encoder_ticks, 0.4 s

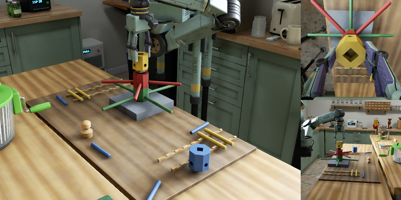R joints -77 114 54 119 50 106 -117, 539 41 224, 0 -1 -100, 88 -47 0, 55. Torso joints 602. Base. Camera 1665 547 621, -84 -35 -43, -38 92 -1
1168,3347,2657,3397,2612,3253,713,55,602,0,0,2048

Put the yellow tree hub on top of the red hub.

1165,3340,2666,3412,2620,3243,711,47,602,0,0,2048
